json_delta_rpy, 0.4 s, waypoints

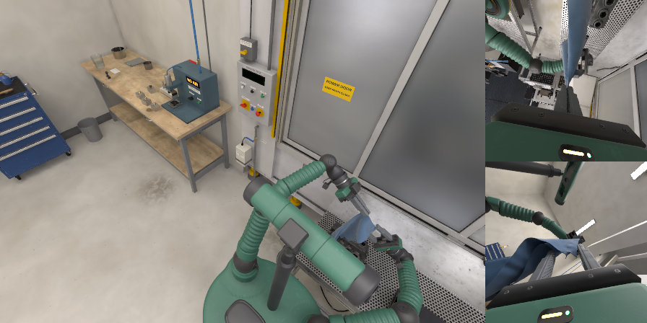R 505 -152 460, -33 70 63, 26 -58 77, 54. L 486 -97 560, 0 -83 -56, 100 -1 0, 2. Base. Camera -260 -112 1442, 50 48 -72, 69 -72 -1

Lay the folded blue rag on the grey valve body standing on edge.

{"right": {"position": {"x": 3.1, "y": 4.5, "z": 7.1}, "grip": 0.40}, "left": {"position": {"x": -0.2, "y": -0.1, "z": 0.1}, "grip": 0.00}, "base": {"forward": -0.1, "left": 0.1, "turn_left": 0.0}}
